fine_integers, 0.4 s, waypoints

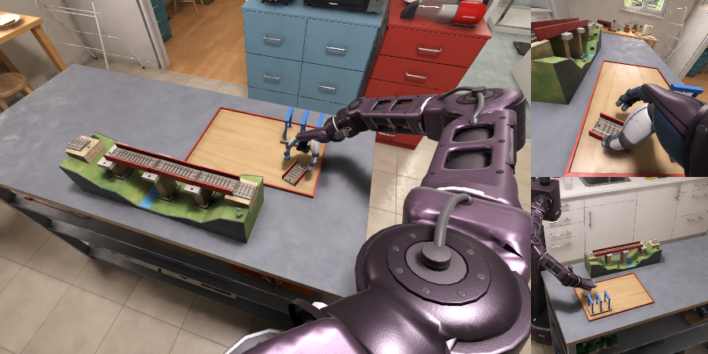R 426 -398 61, -14 49 -86, 96 27 0, 56, tips 12 5 105, 20 73 105, 5 74 105, -8 34 55, -18 33 50. Base. Head -37 53. Camera 110 -49 599, 48 -36 -80, -60 -80 0
42559,-39795,6055,-16152,-21414,-4393,5590,1236,510,10450,2013,7347,10539,488,7374,10542,-845,3379,5537,-1801,3300,5043,0,0,0,-6446,9187

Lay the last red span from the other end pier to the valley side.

42566,-39834,2115,-16160,-21444,-4365,5580,1235,492,10453,2010,7408,10538,482,7444,10541,-854,3391,5526,-1784,3299,5058,22,11,2,-6444,9187
